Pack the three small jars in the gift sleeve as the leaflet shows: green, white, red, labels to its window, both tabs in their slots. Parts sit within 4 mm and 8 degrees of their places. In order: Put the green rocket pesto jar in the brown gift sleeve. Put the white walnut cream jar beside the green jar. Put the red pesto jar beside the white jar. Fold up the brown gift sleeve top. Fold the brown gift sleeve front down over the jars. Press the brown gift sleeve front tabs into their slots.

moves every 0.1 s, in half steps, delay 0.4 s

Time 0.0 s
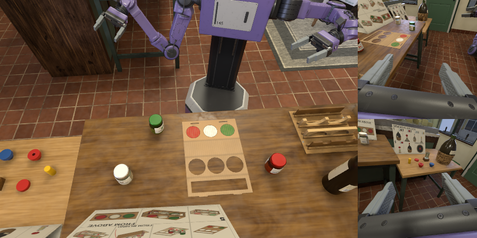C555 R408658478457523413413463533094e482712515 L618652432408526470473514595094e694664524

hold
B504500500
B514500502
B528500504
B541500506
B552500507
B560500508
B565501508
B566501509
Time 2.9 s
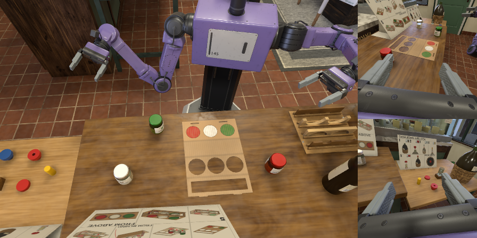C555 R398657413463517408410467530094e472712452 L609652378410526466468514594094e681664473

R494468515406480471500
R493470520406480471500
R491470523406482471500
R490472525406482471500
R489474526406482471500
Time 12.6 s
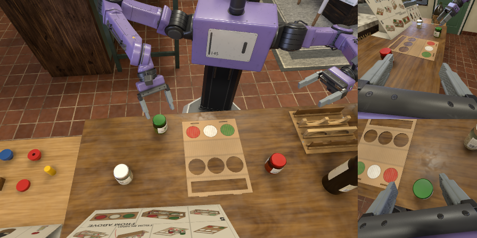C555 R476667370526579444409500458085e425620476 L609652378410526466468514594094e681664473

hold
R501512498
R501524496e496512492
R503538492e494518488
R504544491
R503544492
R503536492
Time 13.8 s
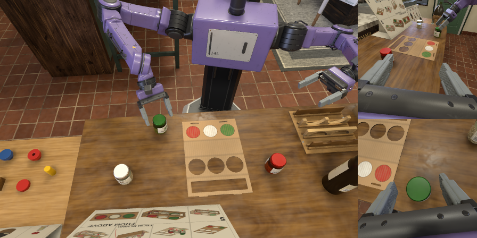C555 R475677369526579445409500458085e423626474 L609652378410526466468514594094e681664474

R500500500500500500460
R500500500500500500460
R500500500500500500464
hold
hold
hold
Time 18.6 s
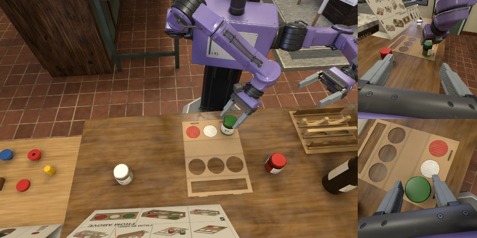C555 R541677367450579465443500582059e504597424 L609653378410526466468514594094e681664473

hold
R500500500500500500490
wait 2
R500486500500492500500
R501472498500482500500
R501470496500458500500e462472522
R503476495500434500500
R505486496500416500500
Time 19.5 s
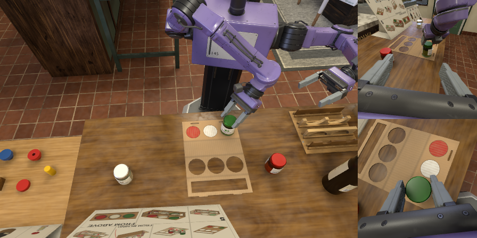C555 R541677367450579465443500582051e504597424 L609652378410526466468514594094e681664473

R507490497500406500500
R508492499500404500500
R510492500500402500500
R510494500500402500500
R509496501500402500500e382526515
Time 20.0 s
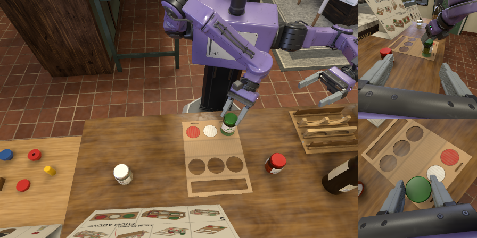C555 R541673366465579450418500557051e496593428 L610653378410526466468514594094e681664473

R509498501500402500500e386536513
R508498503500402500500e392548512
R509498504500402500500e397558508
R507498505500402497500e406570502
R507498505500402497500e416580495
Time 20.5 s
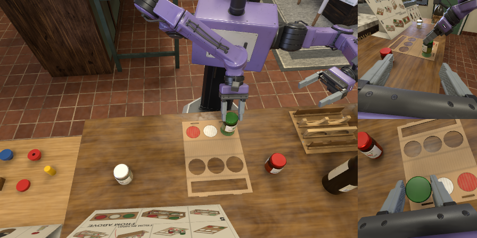C555 R543672365504579439400500493051e473594430 L609653378410526466468514594094e681664473

R505498506500402497500
R505498506498402499500
R504498508498400499500
R504498508498400499500
R503498510501400498500
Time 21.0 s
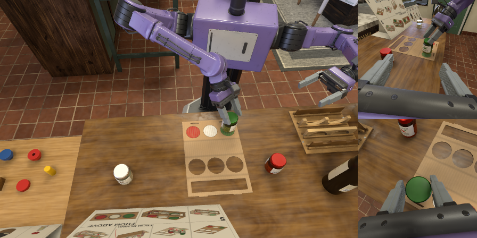C555 R545672366542579456427500432051e454605432 L609652378410526466468514594094e681664473

R503498510501400498500
R502498511500400497500
R500498510498400499500
R500498510498400499500
R499498509498400499500
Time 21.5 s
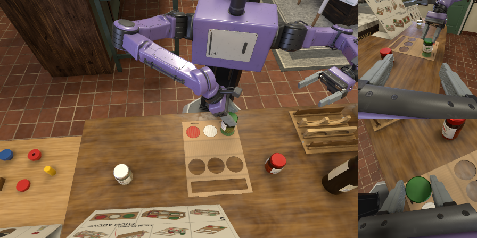C555 R546673368560580492485501401051e447622426 L609652378410526466468514594094e681664473

R497500508500400497500
R495500507498402499500
R495500507498408499500
R495498507500424500500
R495498504500444500500
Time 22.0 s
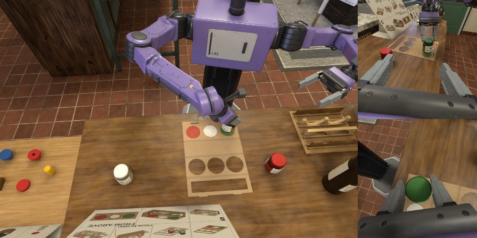C555 R545673369552579532551501414051e459627415 L609653378410526466468514594094e681664473

R496500502499466502500
R497500500
hold
hold
R500500500500500500500
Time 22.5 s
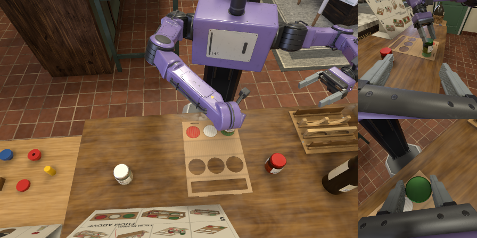C555 R545673370529579555588500452051e478626409 L610653378410526466468514594094e681664473

hold
R499506502
R500516503500498500500
R499524504
R500526503
R499522502500498500500
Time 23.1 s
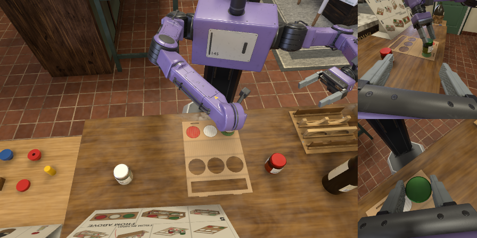C555 R545673370527579555590500456051e481626408 L609653378410526466468514594094e681664473

hold
hold
hold
R500502500500500500510
R500502500500500500508
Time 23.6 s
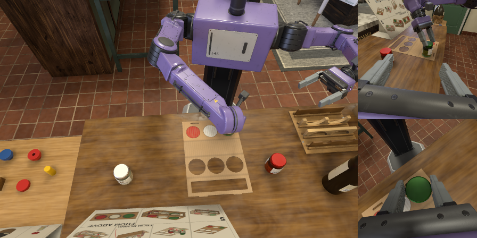C555 R545677371526579556591500458051e480627408 L609653378410526466468514594094e681664473

hold
hold
hold
hold
R500480500
R498460499500502500500
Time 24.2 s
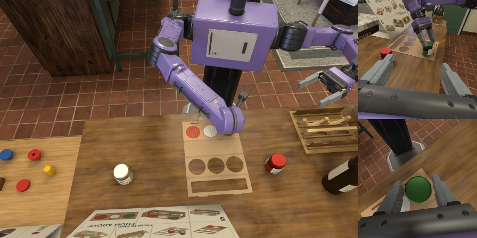C555 R544678371526579556591500458059e480628408 L609653378410526466468514594094e681664473

R492436494500516500500
R480430486500534500500
R464444475500560500500e423482526
R451466466500580500500e397492535
R441484459500594500500
R437492454501600498500
R434494451501602498500
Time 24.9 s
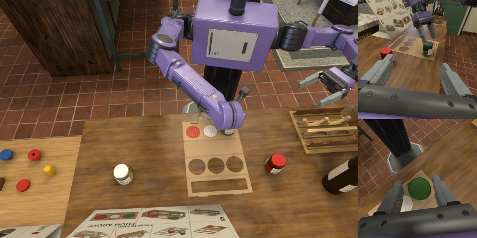C555 R544670370529579554588500452059e478625409 L610653378410526466468514594094e681664473

R434494448501602498500
R431496449500602500500
R429496448500602500503
R426496448500602500500
R425494450498602499505
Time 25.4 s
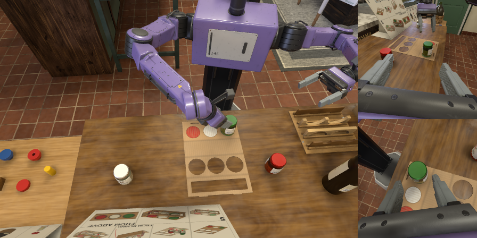C555 R533666362554579527545500411059e457625417 L609652378410526466468514594094e681664473

R422494450498602499500
R421494452498602499506
R420496451501602498500
R417496451501604498506
R416496453500604500500
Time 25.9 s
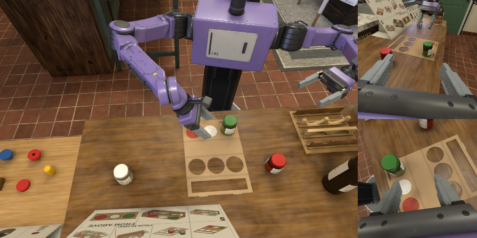C555 R518665352559579486477500403067e441625430 L609652378410526466468514594094e681664473

R413494456500604500504e516446519
R411494457500602500500
R407494459500602500500
R402496458499602502500
R398496458499604502500
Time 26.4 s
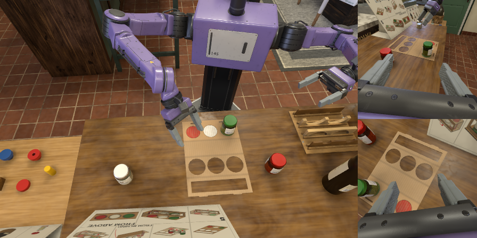C555 R502664342536579451420500441079e437619440 L609652378410526466468514594094e681664473

R392494459499604502500
R388494458499604502503
R387494460499604502500
R387498460500604503500
R386506461500604503500
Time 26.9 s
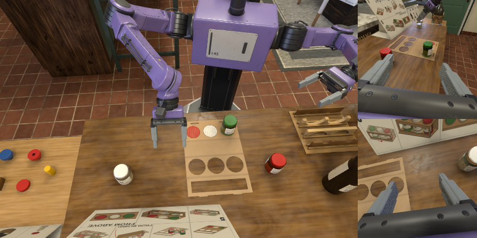C555 R484664334497579439400501505083e443610439 L609652378410526466468514594094e681664473

R389514463499600504500
R399522466497590505500
R415526472497576505500
R436526480497558505500
R456520486499540504500
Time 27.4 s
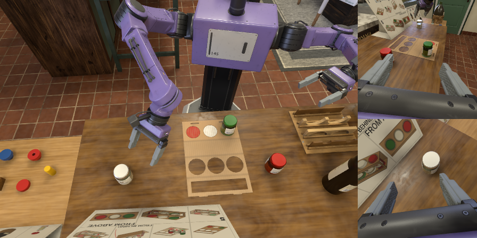C555 R462663326458579455427500569086e456607428 L609652378410526466468514594094e681664473

R479514492500524503500
hold
hold
R499500502
hold
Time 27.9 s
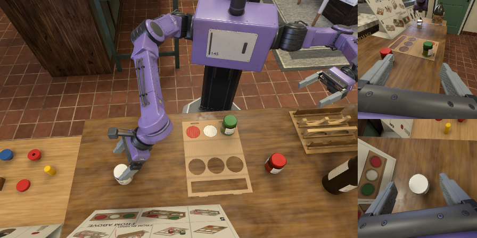C555 R445668320439577480469500595086e470618414 L609653378410526466468514594094e681664473

hold
R497512498
R495524497
R491540496498500499500
R488546496
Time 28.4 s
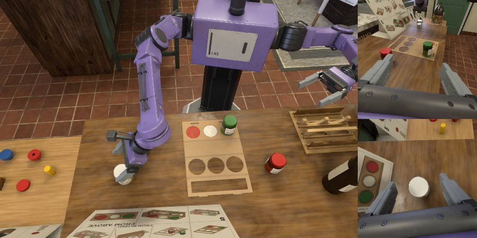C555 R444668320438577484474499597086e472620412 L609652378410526466468514594094e681664473

R488544496
R490536498
R494524498
hold
hold
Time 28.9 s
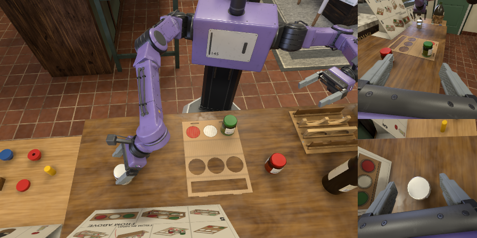C555 R442674319438577483474500597086e471622412 L609653378410526466468514594094e681664473

hold
hold
R500500500500500500460
R500500500500500500460
R500500500500500500469
hold
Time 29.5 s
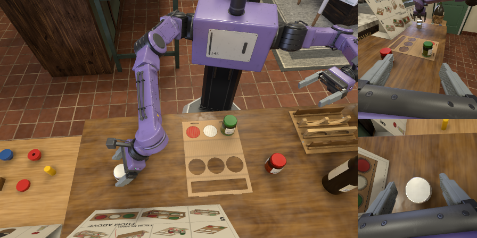C555 R441678319438577483474500597086e470625411 L609652378410526466468514594094e681664473

hold
hold
R500500500500500500490
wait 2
R509494504500490500500
R520486507500476500500
R538476515500456500500
R554466524500440500500
R571462531500426500500
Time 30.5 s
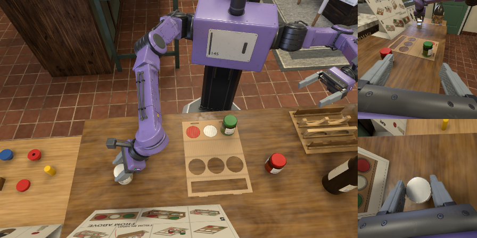C555 R441678319438577483474500597051e470625411 L609653378410526466468514594094e681664473

R585464535500418500500
R592472540500412500500
R596482541500410500500
R597488543500408500500
R597492543501408498500
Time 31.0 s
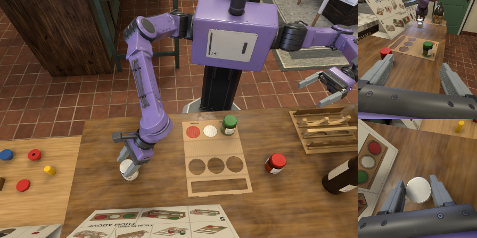C555 R448674322445577466448500585051e460614420 L609653378410526466469514594094e681664473

R594494544501408498500e440512561
R591494542500408500500
R584494540500408500500
R580494539500408500500
R574494537500410500500
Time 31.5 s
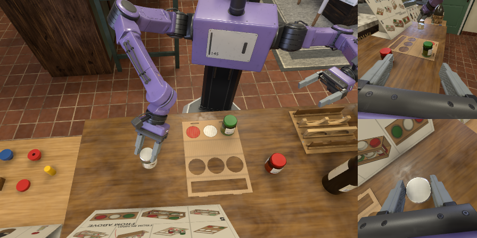C555 R467671329474577441408500540051e446610436 L609652378410526466469514594094e681664473

R570494539498410499500
R569496541498408499500
R569496541498408499500
R569496544500408500500
R573494546500408500500
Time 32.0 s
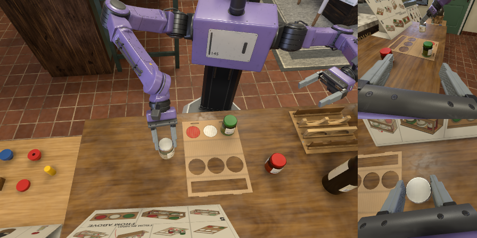C555 R484670338513577438402500479051e436615444 L609652378410526466468514594094e681664473

R575494550501408498500
R577494554501408498500
R579494558501408498500
R580496561501408498500
R583500563501408498500
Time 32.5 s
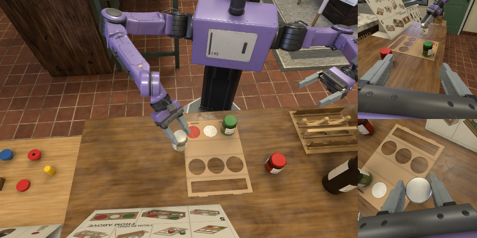C555 R498669346547577457433499426051e433623444 L609652378410526466468514594094e681664473

R583504563501410498500
R580512561500416497500
R573516556500426497500
R558516546498444499500
R542514534500460500500
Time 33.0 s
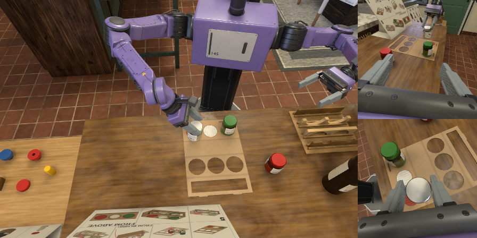C555 R513669357563577493489500401051e438625434 L609652378410526466468514594094e681664473

hold
R510504510
hold
hold
hold
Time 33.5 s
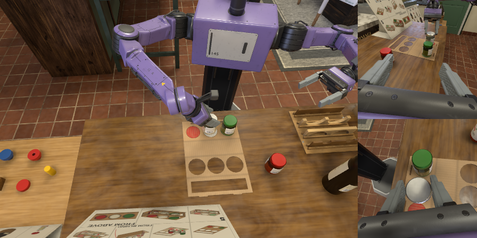C555 R527671368560577523536500407051e447626424 L609653378410526466468514594094e681664473

R502512501500498500500
R502524501500496500500
R500530500
R500528500500496500500
R500518500
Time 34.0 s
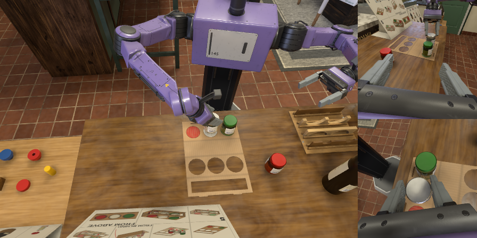C555 R528672369559577526540500408051e448626423 L609653378410526466468514594094e681664473

hold
hold
hold
R500500500500500500510
R500500500500500500508
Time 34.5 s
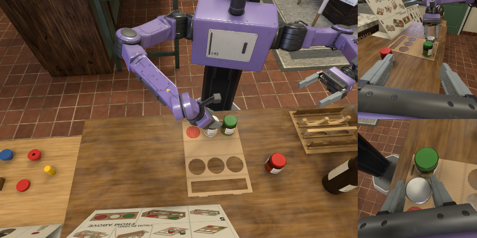C555 R529677369558577527543500410051e448628422 L609653378410526466468514594094e681664473

hold
hold
hold
hold
R499482502 L493484493498500506500
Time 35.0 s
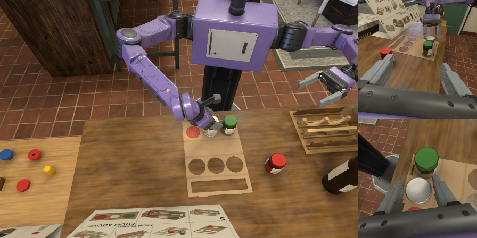C555 R529677369558577527543500410059e448629422 L609652378410526466468514594094e681664473

R497462498500502500500 L485466482497500515500
R492438484500512500500 L471438468493500527500
R482430463500526500507 L462414454490498539500
R468444431498546499500 L454392436488494548500
R453468403500566497505 L452380422489490554500
R441488383500578497500 L453378406495484555500
R435496374500586497506e486500512 L455384393503478556500
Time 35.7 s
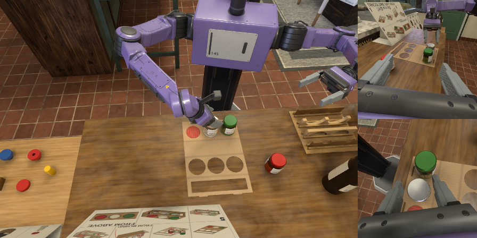C555 R528671368559577526540500408060e448627423 L607647375408518465467513594094e681664470

R432500371500588497500e491496509 L459400378512470550500
R434498378498584499500 L461420375517466541500
R450500411498562499500 L472450404515472528500
R470500449 L483476444510482514500e498462457
L496492478e502472490
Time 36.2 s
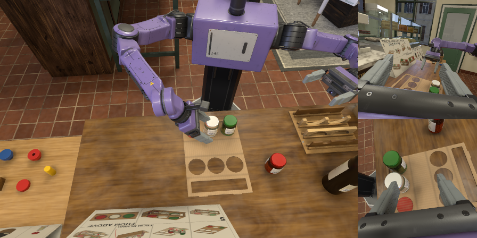C555 R518666348565576497495500400077e446626425 L597624358411483458457503590094e685662453

Le503478502
hold
Le504482505
hold
R500500500e500500500 Le501478506
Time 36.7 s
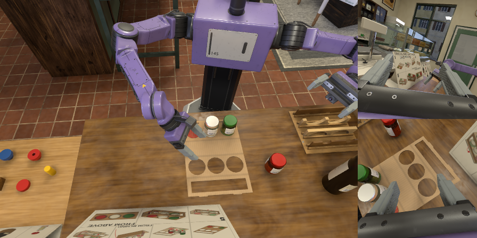C555 R511666334560576476463500407077e446625426 L593616343421475444445489583094e685653439

L499500502
Re500504500 Le501478506
R493498485500510500504 L493502485506494502493
R475500456498532499500 L480504445518482503500
R457500426498552499506 L465512404532468503494
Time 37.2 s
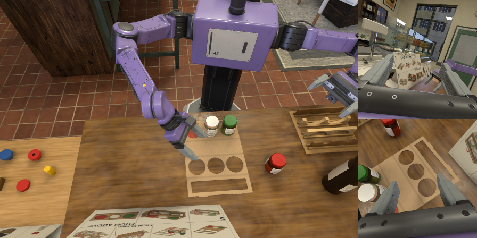C555 R511666334560576475463499407077e446625426 L593616343421474444445489583094e685649439

R447500412498560499500 L451538382547458492500
R449500413498558499500e516494492 L444568382558454480500e456484379
R458500431498548499500e521488488 L445602408568456462500
R468498451498536499500 L450624436572460450500
R482498470 L460634470572466443500
